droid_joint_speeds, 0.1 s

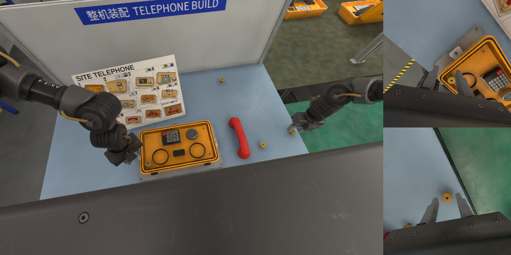R joints 72 69 -121 88 -41 -5 -56, 369 -561 841, 0 0 -100, -25 -97 0, 42. L joints 85 21 -125 129 -62 -26 -132, 331 181 932, 0 0 -100, 57 -82 0, 40. Torso joints 884. Base. Camera 112 -11 1559, 44 -8 -90, -17 -99 0

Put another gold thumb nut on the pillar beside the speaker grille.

[-0.09, -0.06, 0.00, -0.10, 0.08, 0.03, -0.01, 0.62, 0.00, 0.00, 0.00, 0.00, 0.00, 0.00, 0.00, 0.63, 0.000, 0.000, 0.000, 0.00]
